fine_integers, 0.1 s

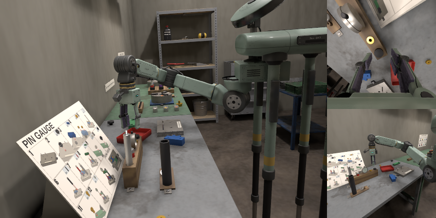R 679 238 141, 0 0 -100, 94 -35 0, 50. Base. Camera 371 1189 446, 17 -95 -25, -99 -16 -7
67865,23796,14143,25797,17922,-17,4964,0,0,0

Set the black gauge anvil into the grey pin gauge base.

67586,23687,13343,25800,17921,-14,4962,-22,-13,1
